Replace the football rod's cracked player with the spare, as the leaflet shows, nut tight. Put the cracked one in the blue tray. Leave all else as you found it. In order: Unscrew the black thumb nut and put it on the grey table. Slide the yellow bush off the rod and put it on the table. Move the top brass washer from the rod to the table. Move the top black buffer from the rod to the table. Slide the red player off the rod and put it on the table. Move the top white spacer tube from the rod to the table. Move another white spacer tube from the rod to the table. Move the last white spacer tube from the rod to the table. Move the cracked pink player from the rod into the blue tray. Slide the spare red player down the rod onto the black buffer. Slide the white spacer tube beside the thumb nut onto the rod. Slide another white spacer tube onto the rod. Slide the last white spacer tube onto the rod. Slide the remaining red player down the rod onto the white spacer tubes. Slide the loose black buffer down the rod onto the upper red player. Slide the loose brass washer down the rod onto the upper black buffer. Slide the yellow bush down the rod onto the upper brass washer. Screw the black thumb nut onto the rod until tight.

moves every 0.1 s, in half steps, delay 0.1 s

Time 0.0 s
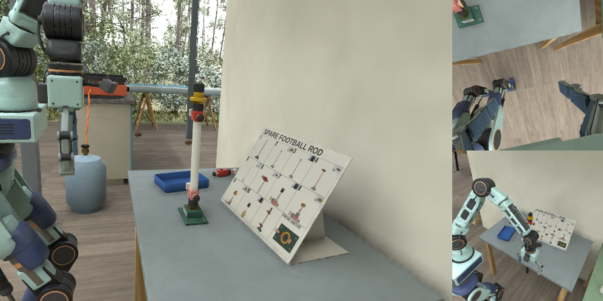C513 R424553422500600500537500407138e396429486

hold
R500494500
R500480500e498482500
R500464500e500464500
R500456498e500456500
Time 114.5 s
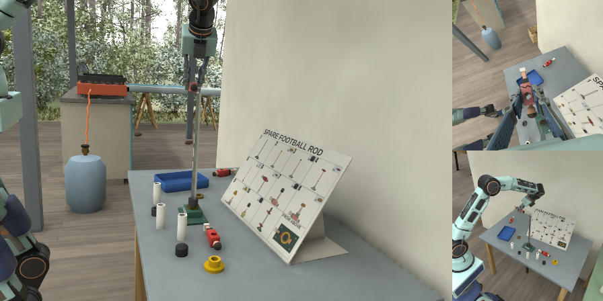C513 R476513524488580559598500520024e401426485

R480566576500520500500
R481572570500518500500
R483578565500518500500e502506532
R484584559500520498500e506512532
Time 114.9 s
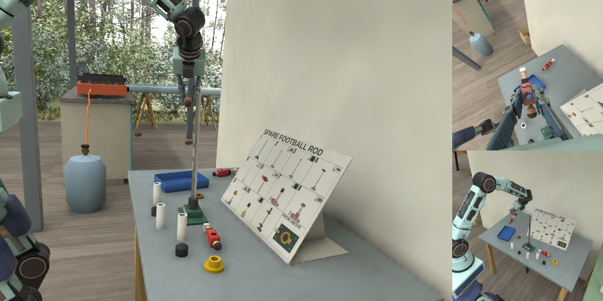C513 R471528541496580561600501506024e399426491

R484590553500520498500e512518527
R485592547500520500500
R487594541500518500500
R489598537500518498500
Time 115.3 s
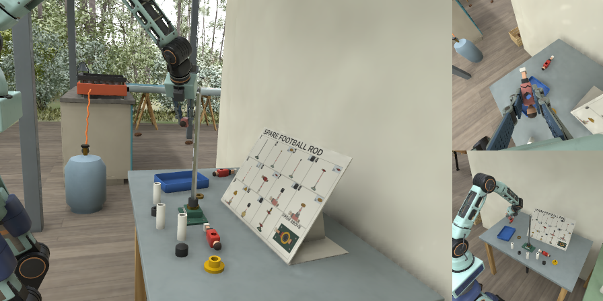C513 R467547553505579560600501491024e403430497

R490600531502518498500
R492600523502516500500e542556503
R493602517500516500500
R497598512500514498500
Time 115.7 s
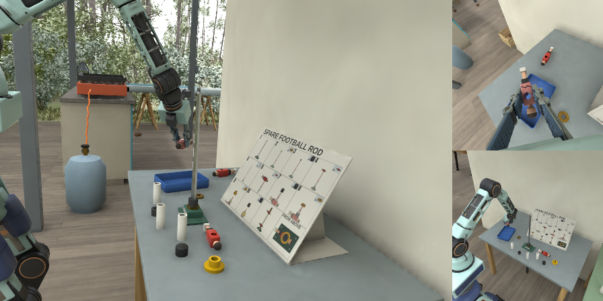C513 R465570561513579560598501478024e411441499

R499590508500512498500
R500566504
R500542502500504500500
R502516500
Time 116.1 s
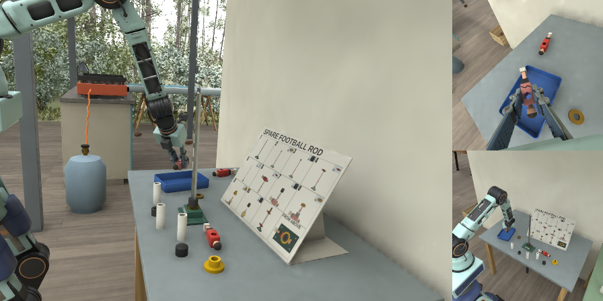C513 R464589563518579558595500470024e419455499

hold
hold
hold
R500512500
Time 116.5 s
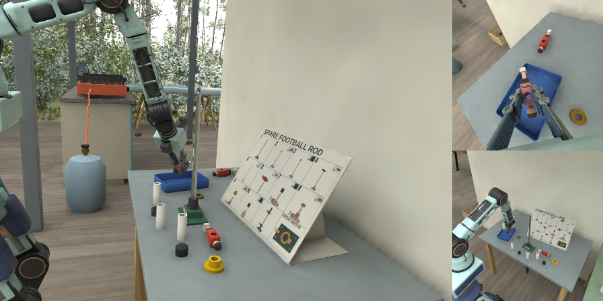C513 R464591563519579558595500469024e420456499

R500526500
R500542500502500498500
R502548500
R502544500
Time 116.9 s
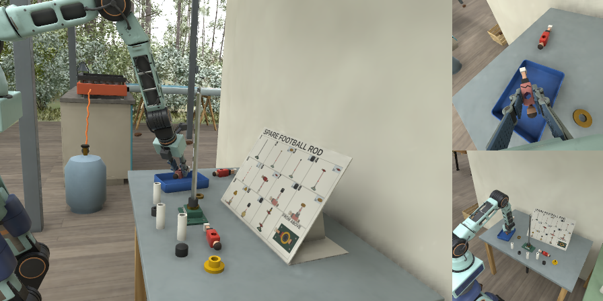C513 R464598563519579558595500469024e422461500

R500532500
R500520500
R500512500500500500516
hold
